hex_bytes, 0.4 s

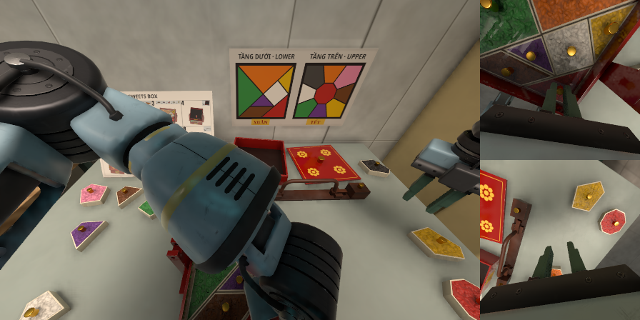R 383 288 197, 0 100 0, 63 0 -78, 29. L 65 405 52, 0 100 1, 96 -1 27, 14. Base. Head 0 41. Camera 450, 0 66 75, 100 0 0

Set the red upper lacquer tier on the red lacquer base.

8007D78068008007E4BD98038007D48018007F2BFE800800800800800
